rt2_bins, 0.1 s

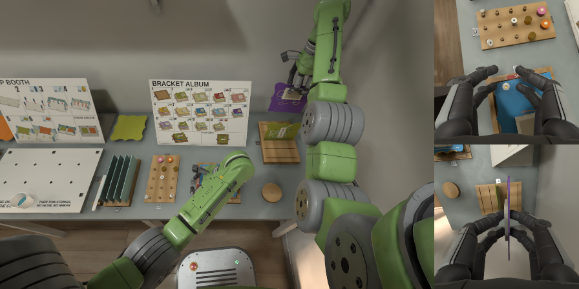R 633 -338 307, 2 3 -100, 99 -14 1, 2, tips 19 -8 146, 18 10 146, -18 9 146, -18 -8 146. L 394 39 73, 16 52 -84, 96 -29 0, 28, tips 18 22 147, 18 -22 146, -18 -26 147, -18 26 147. Base. Head -5 57. Camera 105 -8 797, 54 -5 -84, -9 -100 0

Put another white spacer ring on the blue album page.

0 114 137 129 137 125 114 255 128 128 128 128 128 128 128 128 128 128 128 128 127 135 131 133 129 146 223 128 123 126 128 135 126 128 136 126 128 120 126 128 128 128 128 128
